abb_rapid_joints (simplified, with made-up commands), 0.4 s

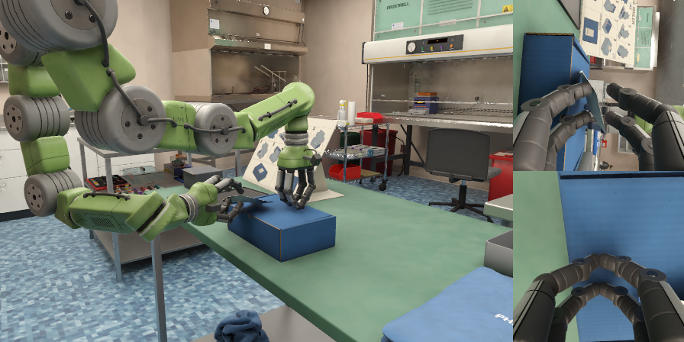R joints -18 27 41 36 133 130 -29, 605 -27 91, 0 0 -100, -100 1 0, 0, tips 19 -4 146, 18 7 146, -18 6 146, -18 -4 146. L joints -64 -9 7 98 62 105 51, 448 18 122, 92 39 -9, 8 4 100, 15, tips 18 16 146, 18 -15 147, -18 -16 147, -18 15 147. Torso joints 751. Base. Camera 6 -784 383, 52 82 -21, 84 -54 -1
T_ROB_R: MoveAbsJ [-18.1,27.0,40.6,35.9,132.9,130.0,-28.5], v10, fine, tool0;
T_ROB_R: g_MoveTo 0.0;
T_ROB_R: Set_thumb [18.8,-3.6,145.8];
T_ROB_R: Set_index [18.4,6.7,146.1];
T_ROB_R: Set_middle [-18.4,5.9,145.7];
T_ROB_R: Set_ring [-18.4,-4.4,145.9];
T_ROB_L: MoveAbsJ [-63.8,-9.3,6.6,98.1,62.1,105.5,51.1], v10, fine, tool0;
T_ROB_L: g_MoveTo 15.1;
T_ROB_L: Set_thumb [18.4,15.8,146.2];
T_ROB_L: Set_index [18.4,-15.3,146.8];
T_ROB_L: Set_middle [-18.4,-15.8,146.6];
T_ROB_L: Set_ring [-18.4,15.5,146.7];
Set_torso [751.1];
Set_base [0.0,0.0,0.0];

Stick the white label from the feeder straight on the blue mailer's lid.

T_ROB_R: MoveAbsJ [-17.6,26.6,41.5,35.6,132.5,130.9,-29.7], v10, fine, tool0;
T_ROB_R: Set_thumb [18.8,8.5,139.3];
T_ROB_R: Set_index [18.4,-13.3,136.4];
T_ROB_R: Set_middle [-18.4,-13.9,135.5];
T_ROB_R: Set_ring [-18.4,15.6,135.3];
T_ROB_L: MoveAbsJ [-63.9,-9.1,6.6,97.9,62.0,105.6,51.1], v10, fine, tool0;
T_ROB_L: g_MoveTo 13.8;
T_ROB_L: Set_thumb [18.4,13.8,146.2];
T_ROB_L: Set_middle [-18.4,-13.3,146.7];
T_ROB_L: Set_ring [-18.4,13.1,146.7];
Set_base [0.1,0.0,0.0];
